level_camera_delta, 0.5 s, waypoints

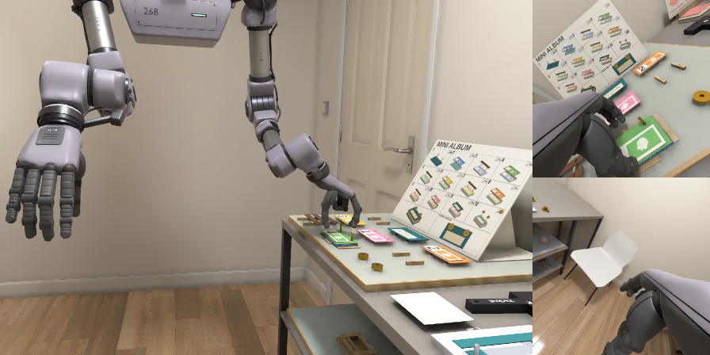R -287 162 601, 0 100 0, 23 0 -97, 96, tips 15 -12 123, 26 105 124, 5 106 125, -16 106 122, -40 102 103. L 207 288 1106, 2 100 0, -98 2 -22, 58, tips 15 -11 124, 24 -84 126, 5 -84 125, -11 -40 66, -27 -37 59. Base. Camera 1154, 0 15 99, 100 -3 0

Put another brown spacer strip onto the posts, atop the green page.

R500500500 L466488604501500499464t500482500i498519500m500518500r500500500l500500500 B500500500
